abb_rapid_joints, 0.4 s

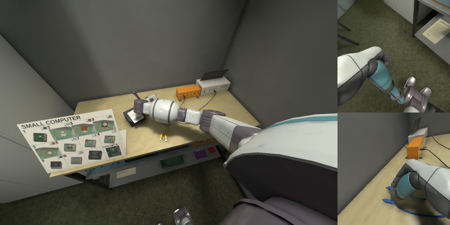R joints 57 29 -58 82 -8 -89 153, 850 -263 834, 72 -3 -69, -4 -100 1, 0, tips 23 45 153, 25 70 155, 9 54 82. L joints -36 14 -1 132 -1 -75 77, 138 238 651, -18 -44 -88, -40 -79 47, 119, tips 21 14 152, 30 -130 154, 6 -130 154. Torso joints 524. Base. Head -31 49. Camera 149 -40 1495, 56 -33 -76, -51 -86 0
T_ROB_R: MoveAbsJ [57.2,28.8,-58.0,82.2,-8.3,-89.1,152.7], vmax, fine, tool0;
T_ROB_R: g_MoveTo 0.0;
T_ROB_R: Set_thumb [22.7,44.7,152.8];
T_ROB_R: Set_index [24.7,69.5,155.0];
T_ROB_R: Set_middle [8.9,53.5,82.4];
T_ROB_L: MoveAbsJ [-35.9,14.1,-1.4,131.8,-0.6,-74.6,77.0], vmax, fine, tool0;
T_ROB_L: g_MoveTo 119.0;
T_ROB_L: Set_thumb [21.4,13.5,151.9];
T_ROB_L: Set_index [29.9,-129.6,153.6];
T_ROB_L: Set_middle [5.8,-130.1,154.5];
Set_torso [523.8];
Set_base [0.0,0.0,0.0];
Set_head [-30.7,49.0];

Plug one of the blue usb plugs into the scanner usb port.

T_ROB_R: MoveAbsJ [58.0,30.1,-58.1,85.6,-6.9,-91.8,151.7], vmax, fine, tool0;
T_ROB_R: Set_thumb [22.8,48.3,151.7];
T_ROB_R: Set_index [25.0,63.4,153.0];
T_ROB_R: Set_middle [8.9,54.7,81.4];
T_ROB_L: MoveAbsJ [-36.0,14.1,-1.5,131.6,-0.6,-74.5,77.0], vmax, fine, tool0;
T_ROB_L: Set_index [29.9,-129.5,153.6];
T_ROB_L: Set_middle [5.8,-130.0,154.5];
Set_torso [524.7];
Set_base [0.1,0.0,0.0];
